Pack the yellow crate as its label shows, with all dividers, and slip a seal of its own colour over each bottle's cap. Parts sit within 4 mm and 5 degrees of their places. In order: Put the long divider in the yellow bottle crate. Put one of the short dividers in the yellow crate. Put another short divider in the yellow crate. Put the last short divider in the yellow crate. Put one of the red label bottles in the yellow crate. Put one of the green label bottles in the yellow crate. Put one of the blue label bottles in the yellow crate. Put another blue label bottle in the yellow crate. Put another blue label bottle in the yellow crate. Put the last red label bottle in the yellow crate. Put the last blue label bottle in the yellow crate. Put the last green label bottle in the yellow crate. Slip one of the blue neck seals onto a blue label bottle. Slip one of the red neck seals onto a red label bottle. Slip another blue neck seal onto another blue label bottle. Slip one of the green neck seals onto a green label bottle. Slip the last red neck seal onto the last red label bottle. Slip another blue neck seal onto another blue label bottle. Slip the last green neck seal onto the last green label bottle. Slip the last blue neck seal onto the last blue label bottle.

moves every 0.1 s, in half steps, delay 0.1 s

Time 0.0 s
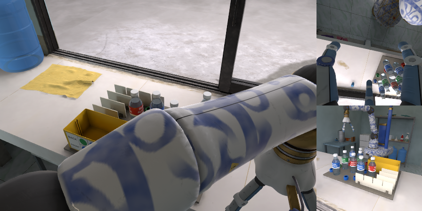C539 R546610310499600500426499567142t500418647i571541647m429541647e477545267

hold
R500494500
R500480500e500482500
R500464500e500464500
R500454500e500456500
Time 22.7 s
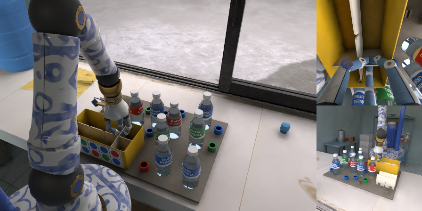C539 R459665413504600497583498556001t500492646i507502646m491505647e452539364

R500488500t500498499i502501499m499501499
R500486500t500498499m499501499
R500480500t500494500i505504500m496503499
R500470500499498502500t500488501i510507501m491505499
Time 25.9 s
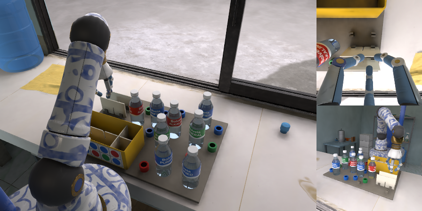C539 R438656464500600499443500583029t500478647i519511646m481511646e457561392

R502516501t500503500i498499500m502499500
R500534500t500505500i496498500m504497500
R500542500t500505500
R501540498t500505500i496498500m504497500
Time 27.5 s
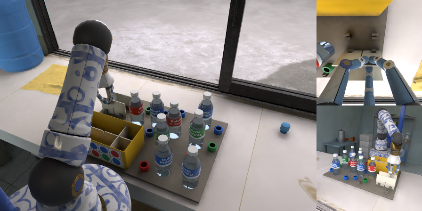C539 R438666464500600500444500583004t500490646i506503647m489506647e457565395

R500490500t500512494i486492490m517490490
R500476500
R500464500500502500500
R499454498500514500500
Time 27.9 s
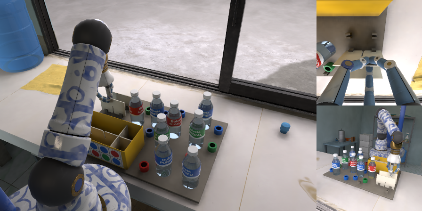C539 R438664464500600500444500583000t500493646i506503646m491505647e457564394

R499448496500526500500
R501448490500532500500
R502450488500534500500
R503454482500534500500
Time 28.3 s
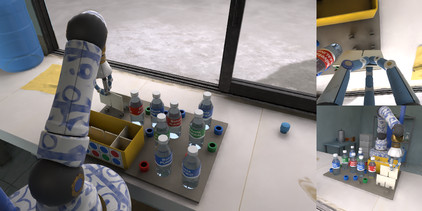C539 R438653463500600500458500591000t500493646i506503646m491505647e455558390

R504456478500536500500
R506462475498536501500
R505466470498534501500
R505470468500534500500
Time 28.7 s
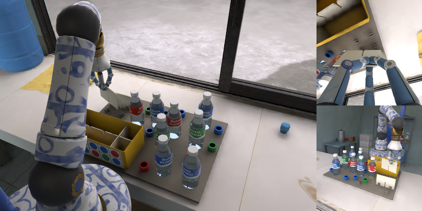C539 R439644459499600500484500599000t500493646i506503646m491505647e453552384

R507472464500536500500
R505476462498536499500
R505480462498534499500
R506484460500534500500
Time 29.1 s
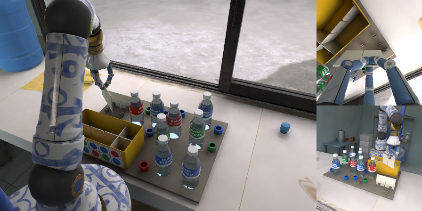C539 R440637450500600500514500599000t500493646i506503646m491505647e451544374

R506486458500536500500
R508490459498536499500
R506492458498536501500
R507494456500534500500
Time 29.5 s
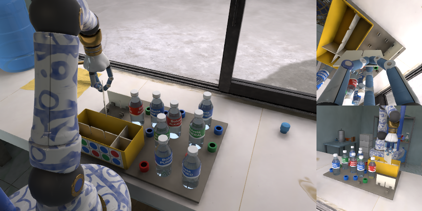C539 R441635442500600500537500593000t500493646i506503646m491505647e449540367

R507494454500534500500i486493491m515489490
R507498454500534500500
R507502454498536499500
R508504452498536499500
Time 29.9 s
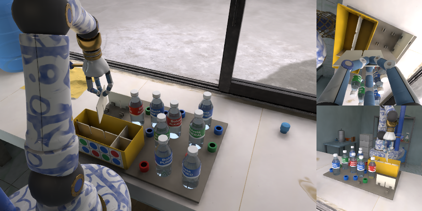C539 R443634431500600500563500578000t500493646i506503646m491505647e447535357

R508508452500534500500
R507514456500532500500
R506516466498526501500
R503512482498516501500
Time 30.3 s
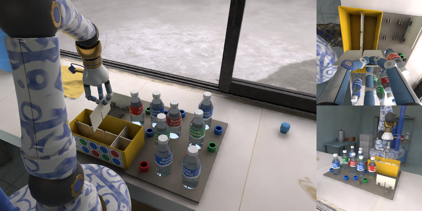C539 R445636421500600500580500560000t500493646i506503646m491505647e445533350

hold
hold
hold
R495508494502502492500
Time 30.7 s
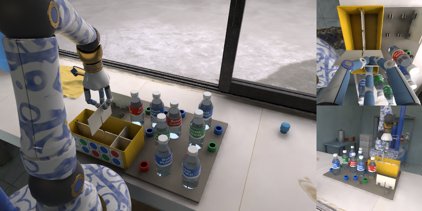C539 R445637420500600499583501556000t500493646i506503646m491505647e445533350

R492516491507504485500
R492518491
R495516494501502496500
R500514500496500501500
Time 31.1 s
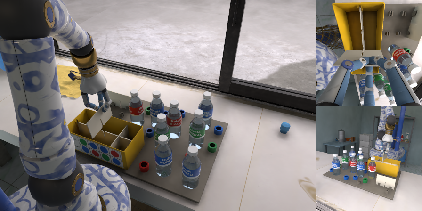C539 R444641418506600502584494554000t500493646i506503646m491505647e444533350

R503510503493500504500
R505508506490500505500
R504510507490500505500
R502514507
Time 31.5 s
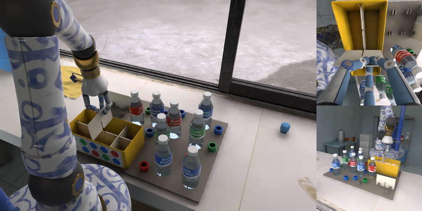C539 R444643419504600496584499554000t500493646i506503646m491505647e445535355

R503520503498500501500
R502530501
R501542502i485494491
R500550500
